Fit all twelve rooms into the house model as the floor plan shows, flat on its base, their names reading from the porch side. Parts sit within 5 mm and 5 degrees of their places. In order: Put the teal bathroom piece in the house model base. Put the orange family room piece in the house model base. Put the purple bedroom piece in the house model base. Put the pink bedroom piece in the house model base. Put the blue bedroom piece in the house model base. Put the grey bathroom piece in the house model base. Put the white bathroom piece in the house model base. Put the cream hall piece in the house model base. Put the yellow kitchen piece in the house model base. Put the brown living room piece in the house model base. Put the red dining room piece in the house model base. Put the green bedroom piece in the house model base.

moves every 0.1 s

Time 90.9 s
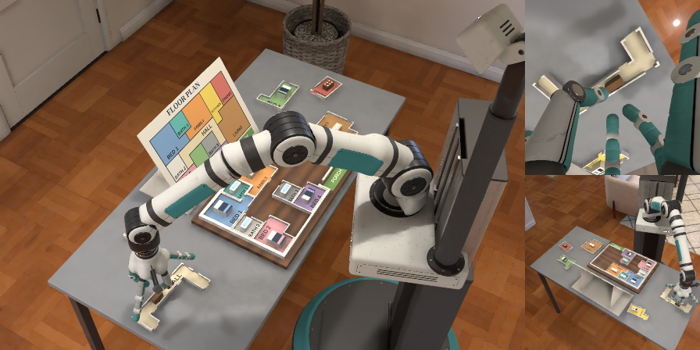C549 R426859471500600500417500556028t500478646i611465631m513518647r487518647l387463629e513747493

R501504501t500503499m498497499r502497499
R501510501t500501500m499499500r501498500
R500516501i502499498
R500519500
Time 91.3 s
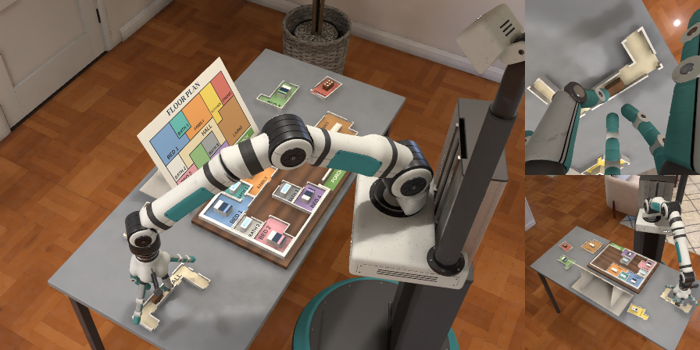C549 R426863471500600500417500556024t500480646i612464631m512516647r488516647l387463629e512749493

R501518501
R501516501
R501512501
R501509501
